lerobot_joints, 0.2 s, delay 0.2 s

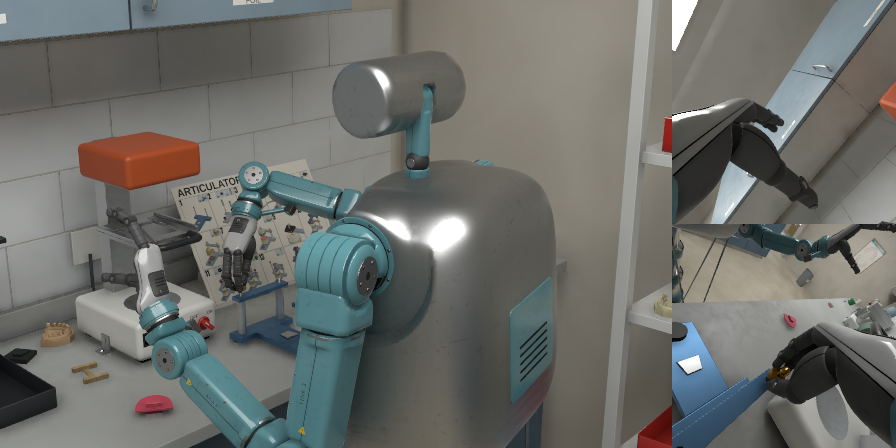R joints 67 26 -43 59 89 -94 -76, 544 -182 1033, 2 3 -100, -17 98 3, 14, tips 15 32 124, 24 62 126, 6 61 125. L joints 4 7 -2 119 2 21 -1, 497 217 1236, 97 -6 22, 23 8 -97, 96, tips 15 12 123, 21 -106 124, 4 -106 125. Torso joints 384. Base. Camera -610 1304 1735, 50 -81 -29, -85 -52 -1
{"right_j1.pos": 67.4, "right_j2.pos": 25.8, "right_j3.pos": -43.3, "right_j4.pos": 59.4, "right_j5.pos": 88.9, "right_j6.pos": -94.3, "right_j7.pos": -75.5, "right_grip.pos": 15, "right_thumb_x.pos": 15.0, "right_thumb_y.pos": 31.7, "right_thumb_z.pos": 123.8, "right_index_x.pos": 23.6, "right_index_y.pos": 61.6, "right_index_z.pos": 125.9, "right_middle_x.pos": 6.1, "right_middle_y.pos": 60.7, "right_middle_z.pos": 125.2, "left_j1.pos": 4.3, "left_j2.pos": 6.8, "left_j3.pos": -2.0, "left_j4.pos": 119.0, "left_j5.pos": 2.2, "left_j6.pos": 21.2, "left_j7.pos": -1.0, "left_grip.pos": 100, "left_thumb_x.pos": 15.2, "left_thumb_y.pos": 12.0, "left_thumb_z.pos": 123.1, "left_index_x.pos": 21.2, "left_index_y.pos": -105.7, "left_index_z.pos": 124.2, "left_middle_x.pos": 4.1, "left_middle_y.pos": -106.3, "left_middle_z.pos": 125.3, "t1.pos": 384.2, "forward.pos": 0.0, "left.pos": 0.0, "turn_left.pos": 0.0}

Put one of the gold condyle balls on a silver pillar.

{"right_j1.pos": 66.8, "right_j2.pos": 26.0, "right_j3.pos": -43.0, "right_j4.pos": 59.8, "right_j5.pos": 88.9, "right_j6.pos": -93.8, "right_j7.pos": -75.8, "right_grip.pos": 0, "right_thumb_x.pos": 17.1, "right_thumb_y.pos": 57.0, "right_thumb_z.pos": 113.7, "right_index_x.pos": 20.4, "right_index_y.pos": 43.7, "right_index_z.pos": 118.9, "right_middle_x.pos": 5.2, "right_middle_y.pos": 47.6, "right_middle_z.pos": 119.0, "left_j1.pos": 4.3, "left_j2.pos": 6.8, "left_j3.pos": -2.0, "left_j4.pos": 119.0, "left_j5.pos": 2.2, "left_j6.pos": 21.2, "left_j7.pos": -1.0, "left_grip.pos": 100, "left_thumb_x.pos": 15.2, "left_thumb_y.pos": 12.0, "left_thumb_z.pos": 123.1, "left_index_x.pos": 21.2, "left_index_y.pos": -105.7, "left_index_z.pos": 124.2, "left_middle_x.pos": 4.1, "left_middle_y.pos": -106.3, "left_middle_z.pos": 125.3, "t1.pos": 384.3, "forward.pos": -0.1, "left.pos": 0.2, "turn_left.pos": 0.0}
